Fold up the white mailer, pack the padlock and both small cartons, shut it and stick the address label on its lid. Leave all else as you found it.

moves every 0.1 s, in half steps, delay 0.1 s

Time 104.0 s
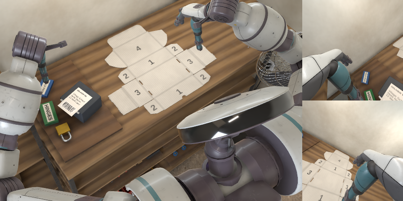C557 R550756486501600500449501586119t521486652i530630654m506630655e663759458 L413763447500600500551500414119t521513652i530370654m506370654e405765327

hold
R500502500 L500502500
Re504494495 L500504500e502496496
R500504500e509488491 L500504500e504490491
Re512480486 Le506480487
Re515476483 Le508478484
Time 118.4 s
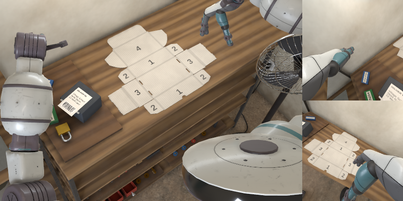C557 R578763490515591462443540572119t521486652i530630654m506630654e675708423 L414763448500600500551500414035t572372592i538323619m506310626e430756321

R502496498496502500500
hold
R500500500
hold
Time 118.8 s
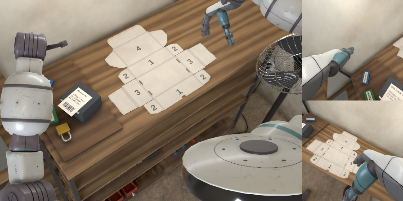C557 R578762489515590458445542572119t521486652i530630654m506630654e675709424 L414763448500600500551500414035t572372592i538323619m506310626e430756321

hold
R479516524e472552519 L532516504502500500500
R458534549e439592539 L565532510504502502500
R439554573 L595552518504502502500
R431556588 L604558523504502502500
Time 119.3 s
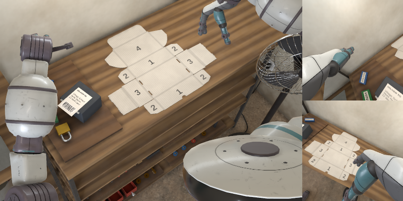C557 R574764493514590458445542572119t521486652i530630654m506630654e670718427 L420765448499600502551502414035t572372592i538323619m506310626e432759321

R422558593 L616556522506502503500
R420560593 L623560519506502503500
R418560593 L623562515506502503500
R418558593 L623560517506502503500
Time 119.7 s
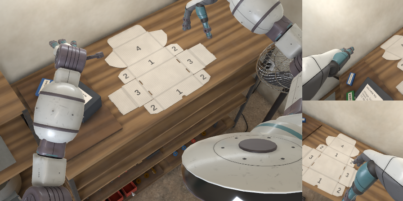C557 R560777512514589457445543571119t521486652i530630654m506630654e646736437 L443777453497600505550506414035t572372592i538323619m506310626e441770323

R425558588 L623562519506502503500
R436550575 L624562521506502503500
R462530546 L623562519504502502500e561536515
R486510516 L623560517505502505500e560534517
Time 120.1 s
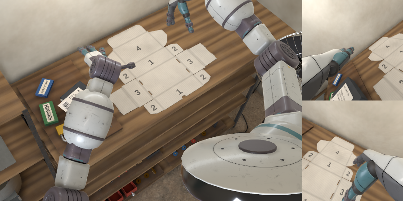C557 R547787527514589457445544571119t521486652i530630654m506630654e619742445 L464788456495599509549510414035t572372592i538323619m506310626e453780325

L623558517505502505500e563532516
L627564517506502503500e569536516
L622560521506502503500e558520521
L622562521506502503500e524490531
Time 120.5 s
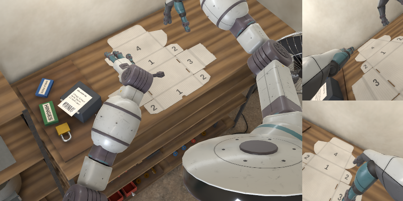C557 R544789531515590458445543572119t521486652i530630654m506630654e616742445 L493801460493599513548515413035t572372592i538323619m506310626e466787329

L620560521508502503500e496456546
L619560518508502503500e493436560
L617560516506502503500e503428571
L613556518506502501500e524442567
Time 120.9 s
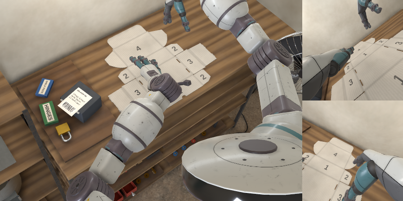C557 R543789531515590458445542572119t521486652i530630654m506630654e616742445 L518814465490598518546520414035t572372592i538323619m506310626e469780338

L599550516504500500500e547476548
L581540512504500500500e557504527
L548522506502502500500
L518506502
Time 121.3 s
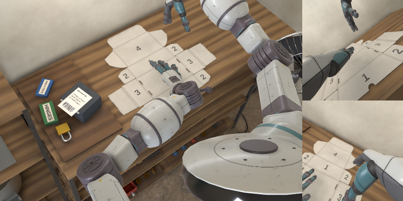C557 R544790531515590458445542572119t521486652i530630654m506630654e616742445 L537824468489597521546523414035t572372592i538323619m506310626e477774348

hold
hold
hold
hold
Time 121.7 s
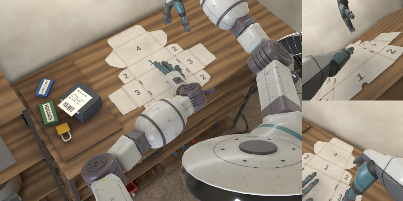C557 R543789531515590458445542572119t521486652i530630654m506630654e616742445 L540825468489597522545524414035t572372592i538323619m506310626e479774349

R502500502
R502500502 L500500500
hold
hold
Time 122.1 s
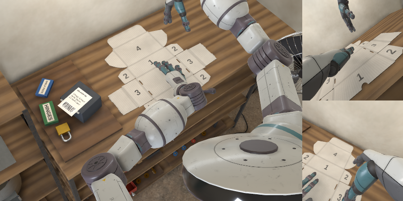C557 R544789531515590458445542572119t521486652i530630654m506630654e616742445 L541825468489597521545524414035t572372592i538323619m506310626e479775349

R495526505495500495500t500503501i500497501m500496500 L504526500
R489550509489500491500t500506501i500493501m500493500 L506552501
R485562508485498488500t500509501i500491501m500491500 L504570498
R487548508489498491500t500510500i500491500m500490500 L498560502e513516494
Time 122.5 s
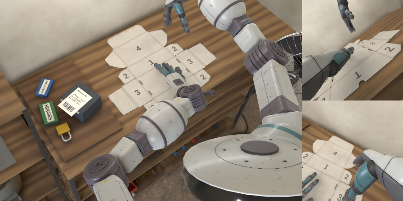C557 R543794532517588455446547570116t522489653i530626655m506626654e611742446 L542830468489597521545524414035t572372592i538323619m506310626e481777348

R493524505495500495500t500510500i500491500m500489500 L498544500
R498508500498500498500t500511500i500490500m500489500 L502526496
Rt500506500i500490500m500489500 L508520487m500503504
R500502500t500506500i500497500m500495500 L517514478m500505506
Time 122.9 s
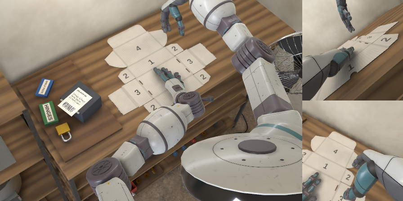C557 R541800533521584450448553567093t522501653i530614655m506614654e602741447 L541838469488597523545526414037t572372592i538321618m506307622e483779347

Rt500505500i500497500m500497500 L529510461
Rt500508500i500496500m500498500 L543510445m500508509e502518486
Rt500501500i500500499m500499500 L557510428i500503505m500507509e516536472
Rt500501500i500500499m500499500 L562508421m501508509e527552459
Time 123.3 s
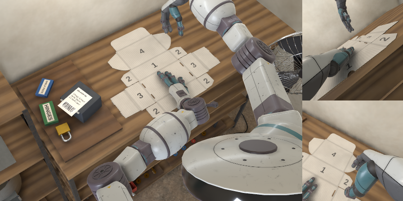C557 R541801533521584450448553567076t522510653i530606655m506606654e602742447 L547840462488596524545527415039t572372592i537320615m506306619e483782344

Rt500499500 L562510421i501505506m501509510
Ri500499500 L555510428i500507507m501510511e531546461
L543510445i501506507m501509510e533544462
L531510459m501508510e528534471
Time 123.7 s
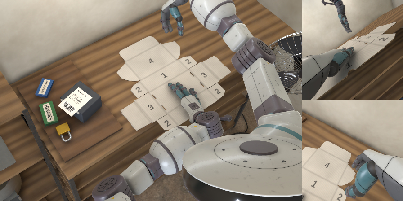C557 R542800532521584450448553567075t522511653i530606654m506606654e602741447 L558839447488596525545528415038t572372592i537321617m506307621e488792336

L517496478i500506507m501508510
L505478491i500506506m501509511
L502442498i500505505m500511512
L506412499494504497500e491476523
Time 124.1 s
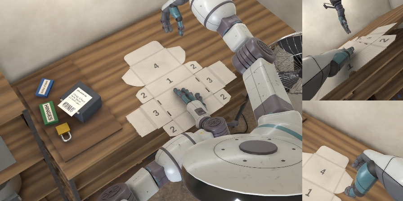C557 R542800532521584450448553567075t522511653i530606654m506606654e602742447 L563837442488596524545527415034t572372592i538325622m507311627e491796332

L519394496496510498500i500497497m499500500e486464535
L527402491498514500500i500496496m500494493e479456542
L533418490498516500500m500493492e485462537
L531436492498516502500
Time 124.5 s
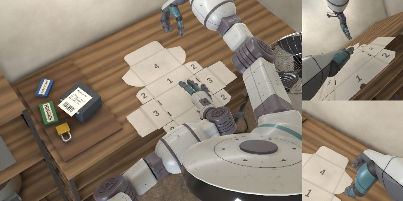C557 R542800533521584450448553567075t522511653i530606654m506606655e602741447 L566818441490597523540525412032t572372592i538324621m506315631e488790338

L521462494498512500500m500498498
hold
L500500500
hold
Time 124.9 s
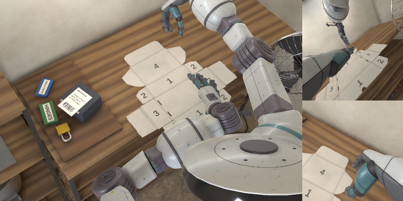C557 R542801533521584450448553567075t522511653i530606654m506606655e602741447 L570810439492597523533524409035t572372592i538323620m506311626e487786342

hold
hold
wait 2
R498502500
hold
